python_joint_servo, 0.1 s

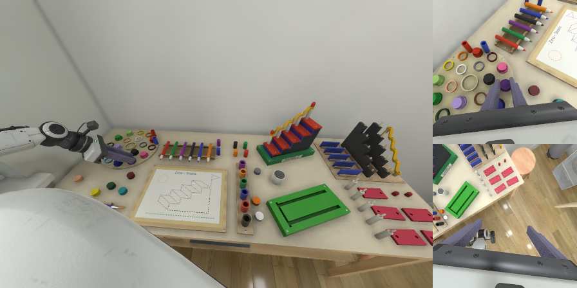R joints 14 109 20 113 -64 105 -137, 329 -419 1107, 17 -4 -98, -26 -97 0, 128. L joints 88 112 -113 92 124 -44 -64, 335 589 784, 52 -23 -83, -40 -92 0, 27. Torso joints 302. Base. Head 29 43. Camera 143 39 1277, 64 35 -68, 48 -88 0
right.servo_j([0.249, 1.908, 0.352, 1.965, -1.118, 1.836, -2.388])
right.gripper.move(0.128)
left.servo_j([1.536, 1.950, -1.970, 1.604, 2.162, -0.770, -1.115])
left.gripper.move(0.027)
torso.move(0.302)
base.move(0.000, 0.000, 0.000)
head.move(0.499, 0.753)

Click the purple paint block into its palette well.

left.servo_j([1.535, 1.949, -1.971, 1.603, 2.161, -0.770, -1.115])
left.gripper.move(0.041)
head.move(0.497, 0.754)
